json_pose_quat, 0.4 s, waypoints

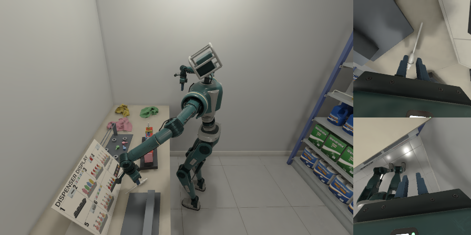R 332 -333 282, 0 0 -100, 18 -98 0, 22. L 237 666 52, -8 -22 -97, 91 -42 2, 22. Base. Camera -207 1205 883, 31 -81 -50, -93 -38 4
{"right": {"position": [0.332, -0.333, 0.282], "rotation": [0.001, -0.996, -0.090, -0.002], "gripper": 0.022}, "left": {"position": [0.237, 0.666, 0.052], "rotation": [0.070, 0.836, 0.536, -0.096], "gripper": 0.022}, "base": [0.000, 0.000, 0.000]}

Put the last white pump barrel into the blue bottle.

{"right": {"position": [0.332, -0.333, 0.281]}, "left": {"position": [0.207, 0.617, 0.076], "rotation": [0.024, 0.823, 0.554, 0.123], "gripper": 0.014}}
